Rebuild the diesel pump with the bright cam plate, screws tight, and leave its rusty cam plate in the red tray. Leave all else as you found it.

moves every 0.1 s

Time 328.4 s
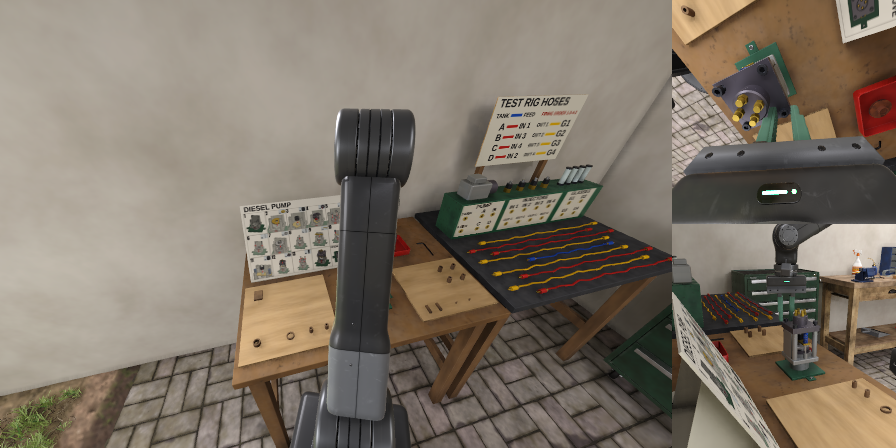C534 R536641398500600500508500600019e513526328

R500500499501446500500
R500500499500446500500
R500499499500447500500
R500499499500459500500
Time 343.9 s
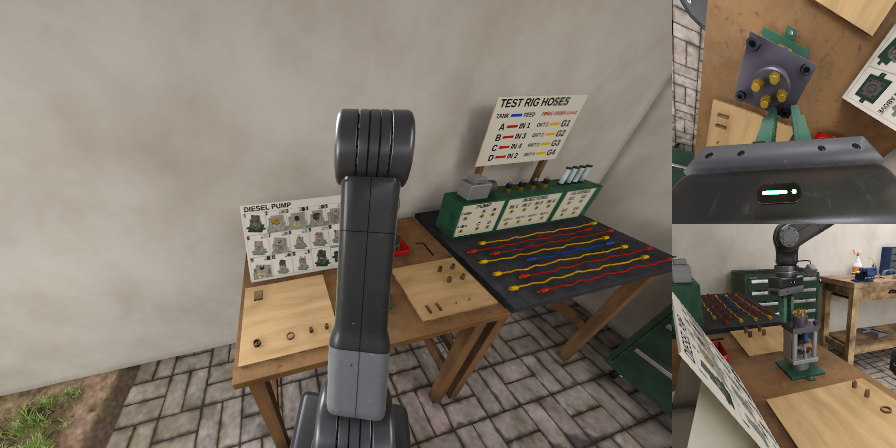C533 R538636400500600500425500566020e513520331

R499499499500481500500
R500499499500495500500
hold
hold
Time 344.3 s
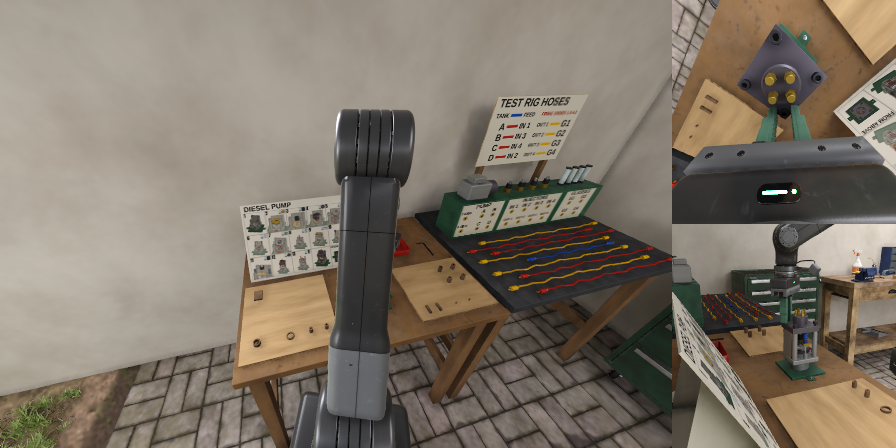C534 R536641398500600500414500552020e513526328

R500499499500500500480
hold
hold
hold
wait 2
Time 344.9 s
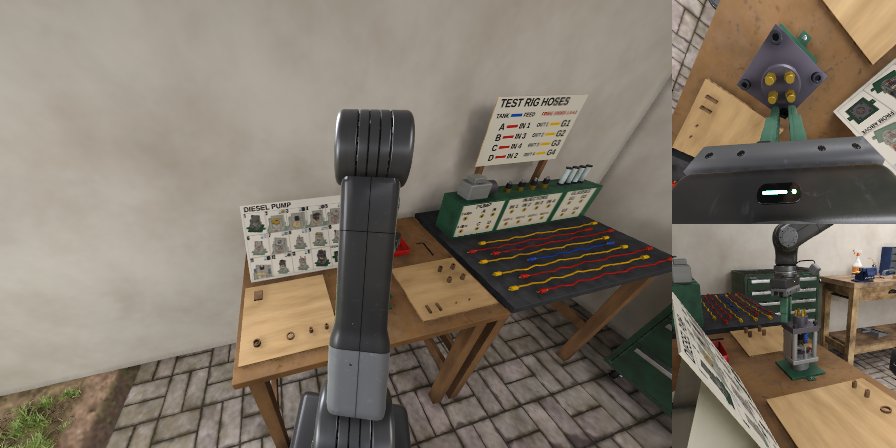C533 R538636400500600500415500552012e513520331

R500499499500513500500
R500499499500535500500
R500499499500549500500
R500499499500553500500
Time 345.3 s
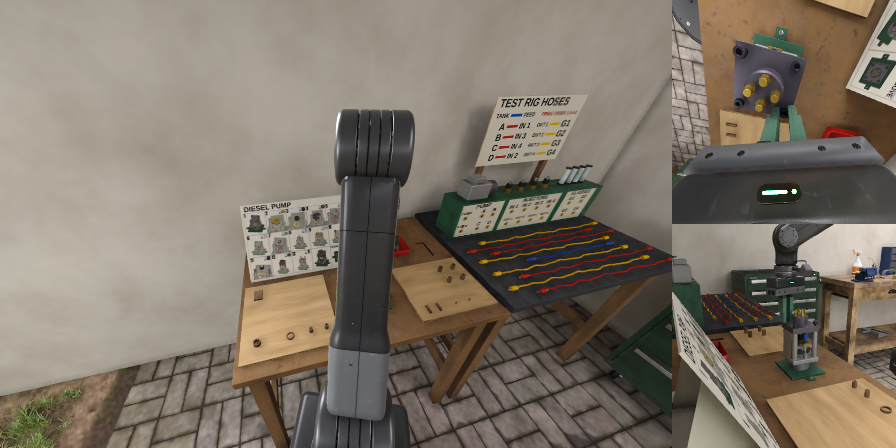C533 R538636400500600500456500590012e513520331

R500499499500554500500
R500499499500554500500
R500499499500554500500
R500499499500554500500
